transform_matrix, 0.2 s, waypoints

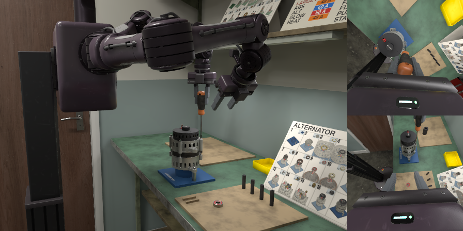R 431 -271 366, 0 71 -71, 100 0 0, 50. L 513 14 343, 0 0 -100, 71 -71 0, 33. Base. Camera -87 -1055 494, 40 90 -17, 91 -40 0
right matrix: -0.005 1.000 0.001 0.431 0.707 0.003 0.707 -0.271 0.707 0.004 -0.707 0.366; gripper: 0.050
left matrix: 0.707 0.708 -0.002 0.513 0.708 -0.707 0.002 0.014 0.000 -0.003 -1.000 0.343; gripper: 0.033
base: 0.000 0.000 0.000

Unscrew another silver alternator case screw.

right matrix: -0.005 1.000 0.000 0.432 0.708 0.004 0.706 -0.271 0.706 0.004 -0.708 0.366
left matrix: 0.283 0.959 -0.004 0.513 0.959 -0.283 0.002 0.014 0.001 -0.004 -1.000 0.340; gripper: 0.023
